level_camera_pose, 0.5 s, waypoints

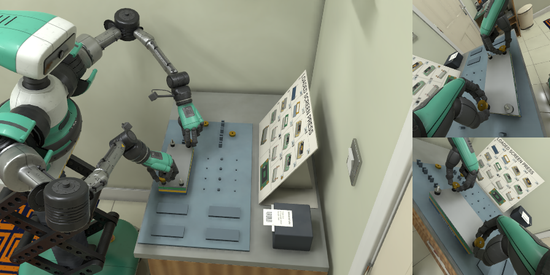R -164 1001 954, -1 100 0, 97 1 25, 18, tips 16 30 124, 24 63 125, 6 64 125, -10 42 56, -22 41 51. L -86 1001 1135, 0 100 1, -42 -1 91, 18, tips 16 -30 124, 25 -62 126, 6 -64 125, -10 -41 57, -22 -41 52. Base. Camera 1080, -1 66 75, 100 2 0
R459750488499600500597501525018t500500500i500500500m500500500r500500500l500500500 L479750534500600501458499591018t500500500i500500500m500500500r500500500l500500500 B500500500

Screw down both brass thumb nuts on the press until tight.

R460750488499600500579501438004t500510497i499495499m500496498r500501499 L479750534500600501548500588003t498489497i499506498m500506498r499498498
